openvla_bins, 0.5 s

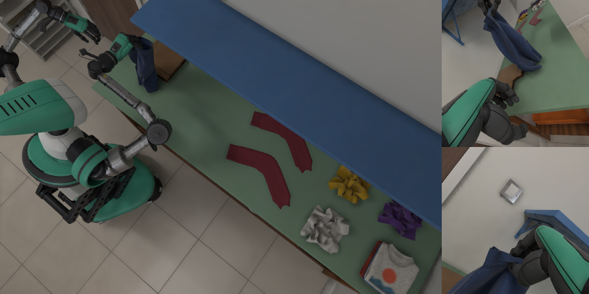R -361 -440 1079, 41 -32 85, 44 -75 -50, 0, tips 14 35 122, 21 49 125, 3 47 126, -12 47 122, -27 49 110. L -640 -525 1263, 17 31 94, -96 -17 23, 43, tips 15 -18 124, 21 -76 126, 4 -76 125, -13 -76 121, -27 -78 109. Base. Camera 1219, 0 -27 -96

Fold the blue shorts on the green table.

122 154 82 113 118 132 0 128 128 128 128 128 128 128 128 128 128 128 128 128 128 128 128 128 128 128 128 128 115 128 128 128 128 128 128 128 128 128 128 128 128 128 128 128 128 128 128
